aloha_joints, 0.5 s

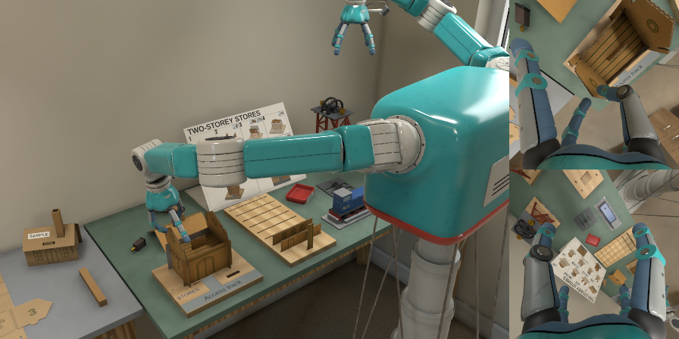R joints 105 46 -57 81 109 -116 -24, 445 -150 539, 0 0 -100, 0 100 0, 126, tips 0 -73 123, 72 0 123, 0 72 123, -72 0 123. L joints 63 79 -78 72 -72 71 -94, 469 530 193, -1 -13 -99, -10 -99 13, 16, tips 0 14 123, 94 0 111, 0 -15 123, -96 0 109. Torso joints 537. Base. Camera -500 1062 931, 67 -57 -47, -66 -75 -2
[1.093, 1.386, -1.370, 1.259, -1.259, 1.246, -1.635, 0.13, 0.000, 0.014, 0.123, 0.094, 0.000, 0.111, 0.000, -0.015, 0.123, -0.096, 0.000, 0.109, 1.832, 0.798, -0.995, 1.418, 1.901, -2.018, -0.427, 1.00, 0.000, -0.073, 0.123, 0.072, 0.000, 0.123, 0.000, 0.072, 0.123, -0.072, 0.000, 0.123, 0.537, 0.000, 0.000, 0.000]

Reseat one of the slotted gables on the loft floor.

[1.069, 1.362, -1.372, 1.231, -1.256, 1.229, -1.651, 0.00, 0.000, 0.005, 0.123, 0.097, 0.000, 0.108, 0.000, -0.007, 0.123, -0.096, 0.000, 0.109, 1.832, 0.797, -0.996, 1.418, 1.901, -2.018, -0.427, 1.00, 0.000, -0.073, 0.123, 0.072, 0.000, 0.123, 0.000, 0.072, 0.123, -0.072, 0.000, 0.123, 0.537, 0.000, 0.000, 0.000]
